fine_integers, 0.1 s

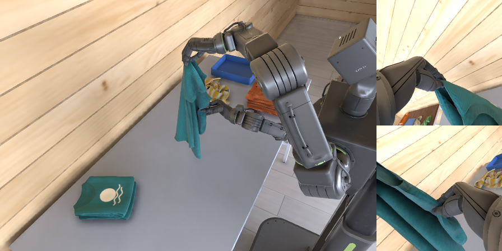R 539 -25 279, 83 55 -10, 56 -83 7, 0, tips 13 31 106, 18 41 105, 5 42 106, -10 38 102, -23 40 92. L 567 32 518, 50 24 -83, -78 -28 -56, 0, tips 10 -35 104, 19 -40 105, 3 -41 107, -11 -38 102, -24 -40 92. Base. Camera 131 719 981, 40 -61 -68, -86 -51 -5
53891,-2503,27915,-19899,-6790,-18432,0,1299,3076,10572,1810,4142,10530,477,4153,10614,-1038,3803,10245,-2349,3984,9176,56749,3187,51841,-21375,14788,-3896,0,1038,-3499,10443,1856,-3998,10483,328,-4134,10650,-1070,-3806,10250,-2353,-4006,9216,0,0,0

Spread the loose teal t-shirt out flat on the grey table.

53945,-3809,28557,-19329,-8287,-17582,0,1771,6771,8526,1506,2085,9443,406,3042,9958,-1038,3798,10246,-2342,3981,9176,56547,4114,51674,-21119,15525,-4213,21,1704,-6730,8589,1467,-2276,9603,444,-2879,9944,-1070,-3802,10250,-2343,-4038,9212,-1,9,0
